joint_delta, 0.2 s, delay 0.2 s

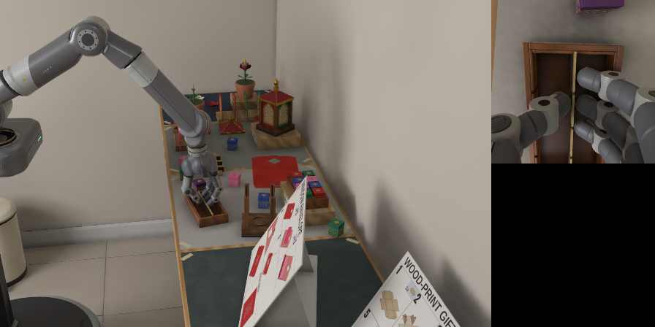R joints -3 51 -5 88 5 45 -41, 690 28 42, 6 11 -99, 95 30 9, 4, tips 0 -15 176, 30 13 178, 0 13 178, -30 13 178. Torso joints 793. Base. Camera 775 -1816 1087, 3 89 -45, 100 -3 0

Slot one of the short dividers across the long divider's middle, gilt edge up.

R499487498504495510500511t500494499i500506500m500506500r500506500
